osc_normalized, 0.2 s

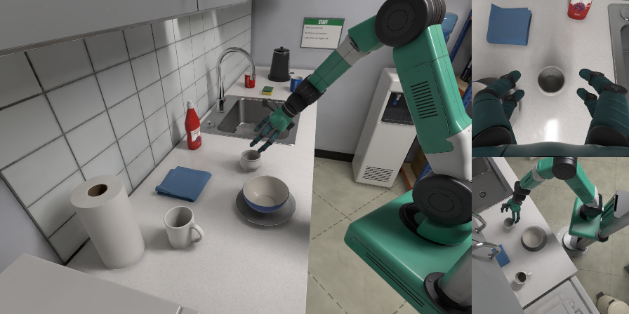R 586 172 1052, 40 47 -79, 76 -65 0, 93, tips 18 -55 147, 18 54 147, -18 55 147, -18 -55 146. Camera -67 624 1520, 72 -39 -57, -48 -88 0

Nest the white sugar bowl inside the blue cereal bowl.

[-0.004, -0.001, 0.001, 0.000, 0.000, 0.000, -0.49, 0.000, 0.000, 0.000, 0.000, 0.000, 0.000, 0.000, 0.000, 0.000, 0.000, 0.000, 0.000]
